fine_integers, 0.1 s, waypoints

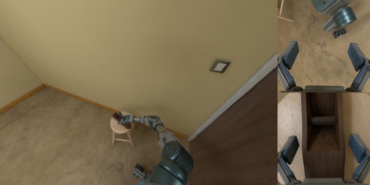R 641 -412 478, 61 -2 -80, -5 -100 -1, 96. L 103 236 537, 23 -52 -82, -73 46 -50, 94. Base. Head -55 45. Camera 147 -68 1513, 40 -58 -70, -82 -57 0
64107,-41236,47760,29670,-801,10014,9586,10347,23590,53741,13185,-26619,9355,9396,0,0,0,-9656,7796

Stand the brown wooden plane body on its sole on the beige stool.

63089,-41151,50956,29717,-828,9954,9588,10228,23614,53747,13185,-26651,9429,9394,0,38,-2,-9507,7789
